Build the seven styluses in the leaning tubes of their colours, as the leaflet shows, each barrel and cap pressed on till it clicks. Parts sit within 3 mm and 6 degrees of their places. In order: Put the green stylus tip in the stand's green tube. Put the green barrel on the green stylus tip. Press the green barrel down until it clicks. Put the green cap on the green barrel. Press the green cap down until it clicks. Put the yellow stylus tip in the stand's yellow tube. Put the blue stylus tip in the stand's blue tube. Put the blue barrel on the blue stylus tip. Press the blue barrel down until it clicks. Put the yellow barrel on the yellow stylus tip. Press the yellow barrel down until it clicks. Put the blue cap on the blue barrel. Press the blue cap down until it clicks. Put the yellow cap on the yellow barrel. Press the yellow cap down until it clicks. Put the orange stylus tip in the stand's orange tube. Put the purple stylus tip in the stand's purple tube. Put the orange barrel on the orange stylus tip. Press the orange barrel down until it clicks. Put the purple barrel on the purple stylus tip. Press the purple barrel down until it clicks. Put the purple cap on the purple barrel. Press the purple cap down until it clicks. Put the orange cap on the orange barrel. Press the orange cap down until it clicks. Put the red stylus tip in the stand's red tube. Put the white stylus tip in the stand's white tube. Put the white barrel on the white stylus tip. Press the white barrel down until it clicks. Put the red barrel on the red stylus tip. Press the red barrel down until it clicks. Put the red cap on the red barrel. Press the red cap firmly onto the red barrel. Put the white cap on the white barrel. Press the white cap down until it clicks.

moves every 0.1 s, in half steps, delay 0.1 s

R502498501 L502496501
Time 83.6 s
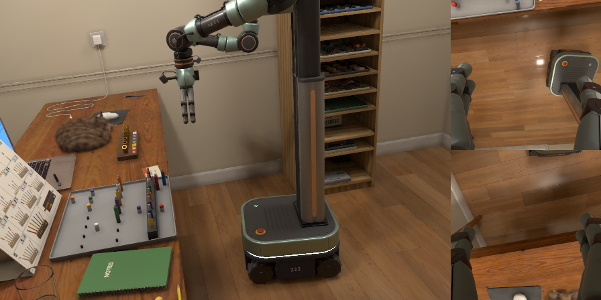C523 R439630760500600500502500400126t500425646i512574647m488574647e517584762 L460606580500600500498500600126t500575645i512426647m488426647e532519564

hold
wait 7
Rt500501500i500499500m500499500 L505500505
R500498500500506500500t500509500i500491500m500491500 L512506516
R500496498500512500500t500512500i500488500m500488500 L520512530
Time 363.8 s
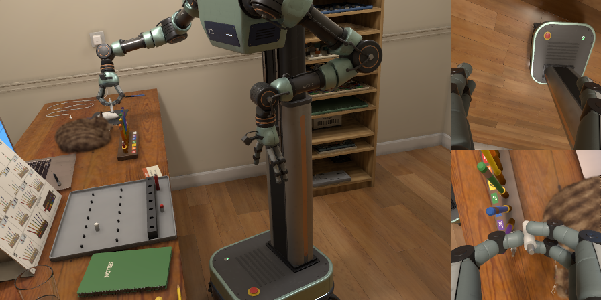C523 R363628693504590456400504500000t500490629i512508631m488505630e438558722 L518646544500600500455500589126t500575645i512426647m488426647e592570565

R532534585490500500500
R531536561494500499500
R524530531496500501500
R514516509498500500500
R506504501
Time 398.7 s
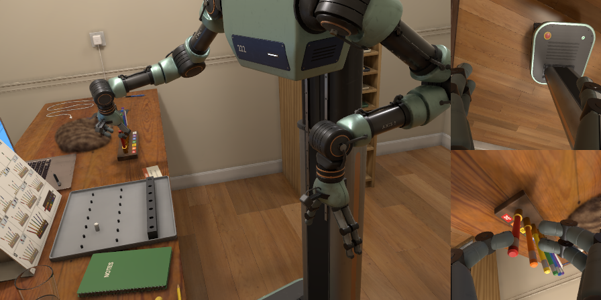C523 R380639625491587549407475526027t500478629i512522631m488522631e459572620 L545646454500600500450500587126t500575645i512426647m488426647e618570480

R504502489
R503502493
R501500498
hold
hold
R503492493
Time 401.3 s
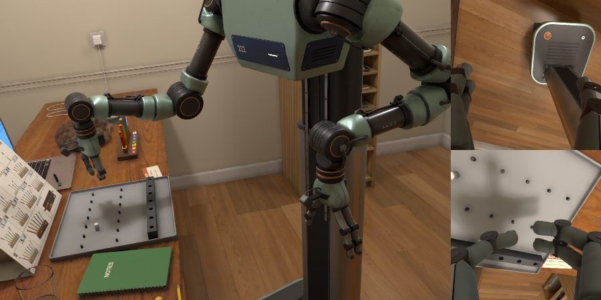C523 R387639538498599513445488583016t500483630i512516630m488516630e458592568 L545646454500600500450500587126t500575645i512426647m488426647e618570480

R507518400486522501500
R508518406487522499500
R508518414487518499500
R507514433492512500500
R504508458494508501500
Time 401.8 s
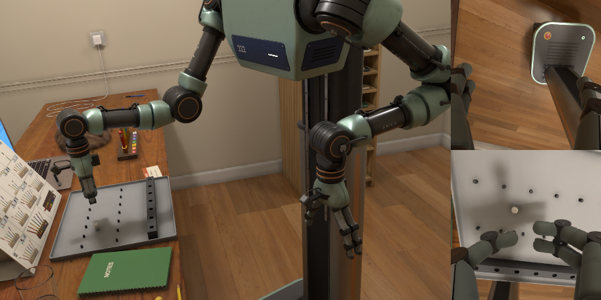C523 R389644512500600502462498592016t500483630i512516630m488516630e458590551 L545646454500600500450500587126t500575645i512426647m488426647e618570480

R503502479496504501500
hold
hold
hold
hold
hold
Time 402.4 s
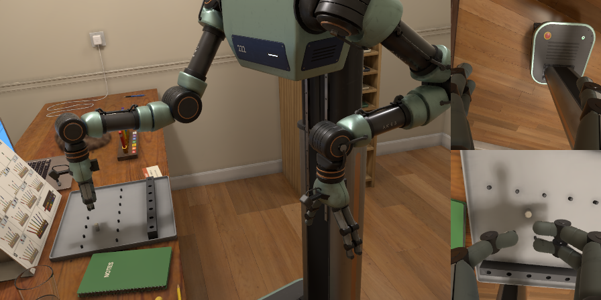C523 R389645508500600500464500593016t500483630i512516630m488516630e458589548 L545646454500600500450500587126t500575645i512426647m488426647e618570480

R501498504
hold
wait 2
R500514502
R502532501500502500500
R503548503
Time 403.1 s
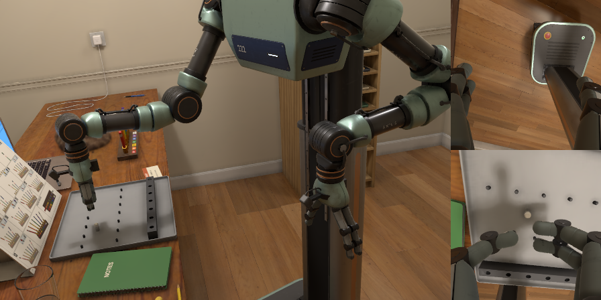C523 R389646508500600500464500593016t500483630i512516630m488516630e458589548 L545646454500600500450500587126t500575645i512426647m488426647e618570480

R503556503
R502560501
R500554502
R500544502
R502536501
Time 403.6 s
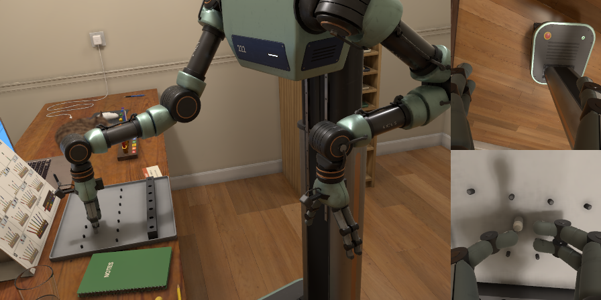C523 R389661509501600500465500594016t500483630i512516630m488516630e457588547 L545646454500600500450500587126t500575645i512426647m488426647e618570480

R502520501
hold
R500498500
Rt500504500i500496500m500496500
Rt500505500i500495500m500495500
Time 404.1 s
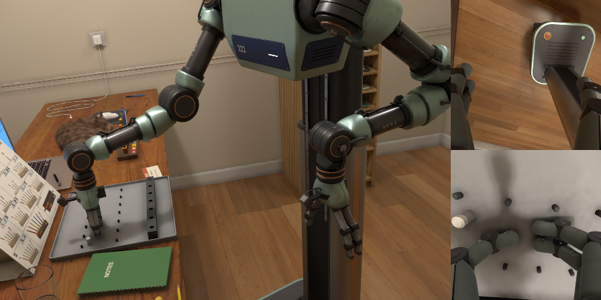C523 R389667509500600500465500594016t500483630i512516630m488516630e456588547 L545646454500600500450500587126t500575645i512426647m488426647e618570480

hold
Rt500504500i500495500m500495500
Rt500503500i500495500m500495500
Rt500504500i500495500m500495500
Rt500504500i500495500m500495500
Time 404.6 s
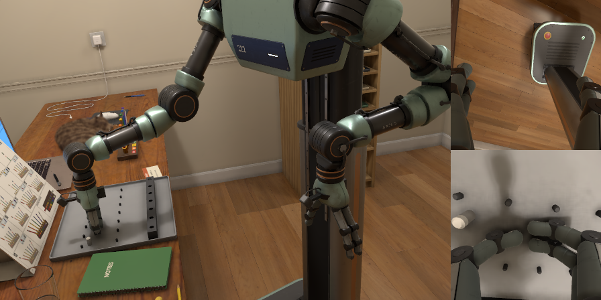C523 R389667509500600500465500594004t500488630i512509630m488509630e456588547 L545646454500600500450500587126t500575645i512426647m488426647e618570480

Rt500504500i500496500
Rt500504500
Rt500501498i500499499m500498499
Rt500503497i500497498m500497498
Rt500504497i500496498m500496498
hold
